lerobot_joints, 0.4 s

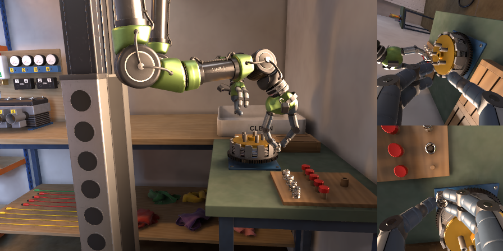R joints -27 -5 101 -18 -62 -150, 456 -61 946, -4 0 -100, -100 -1 4, 9, tips 0 -13 145, 12 13 146, -12 14 146. L joints 23 -13 110 20 -108 -97, 362 173 1015, 9 -87 -48, -20 46 -87, 21, tips 0 20 145, 12 -18 146, -12 -18 146. Torso joints 810. Base. Camera 296 -873 1167, -13 97 -20, 99 12 -3
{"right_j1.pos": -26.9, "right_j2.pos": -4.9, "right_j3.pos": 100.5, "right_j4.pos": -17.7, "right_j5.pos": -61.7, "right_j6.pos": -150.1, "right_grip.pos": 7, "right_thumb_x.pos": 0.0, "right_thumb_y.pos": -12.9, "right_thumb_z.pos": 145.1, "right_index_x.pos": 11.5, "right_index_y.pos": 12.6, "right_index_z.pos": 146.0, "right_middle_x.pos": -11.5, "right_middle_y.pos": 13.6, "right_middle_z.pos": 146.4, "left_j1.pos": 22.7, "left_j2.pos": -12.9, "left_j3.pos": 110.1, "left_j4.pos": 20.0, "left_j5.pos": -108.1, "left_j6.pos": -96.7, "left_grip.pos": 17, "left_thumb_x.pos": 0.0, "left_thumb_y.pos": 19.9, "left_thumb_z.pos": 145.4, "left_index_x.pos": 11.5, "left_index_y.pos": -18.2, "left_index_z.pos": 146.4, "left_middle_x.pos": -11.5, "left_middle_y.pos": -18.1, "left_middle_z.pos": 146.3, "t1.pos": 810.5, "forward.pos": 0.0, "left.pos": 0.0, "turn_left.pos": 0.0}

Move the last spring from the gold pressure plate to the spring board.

{"right_j1.pos": -20.0, "right_j2.pos": -5.4, "right_j3.pos": 94.9, "right_j4.pos": -14.4, "right_j5.pos": -54.0, "right_j6.pos": -155.8, "right_grip.pos": 0, "right_thumb_x.pos": 0.0, "right_thumb_y.pos": -4.9, "right_thumb_z.pos": 142.1, "right_index_x.pos": 11.5, "right_index_y.pos": 6.6, "right_index_z.pos": 144.1, "right_middle_x.pos": -11.5, "right_middle_y.pos": 4.6, "right_middle_z.pos": 143.4, "left_j1.pos": 22.7, "left_j2.pos": -13.0, "left_j3.pos": 110.1, "left_j4.pos": 20.0, "left_j5.pos": -108.1, "left_j6.pos": -96.7, "left_grip.pos": 17, "left_thumb_x.pos": 0.0, "left_thumb_y.pos": 19.6, "left_thumb_z.pos": 145.4, "left_index_x.pos": 11.5, "left_index_y.pos": -18.3, "left_index_z.pos": 146.3, "left_middle_x.pos": -11.5, "left_middle_y.pos": -17.5, "left_middle_z.pos": 146.3, "t1.pos": 810.5, "forward.pos": 0.0, "left.pos": 0.0, "turn_left.pos": 0.0}
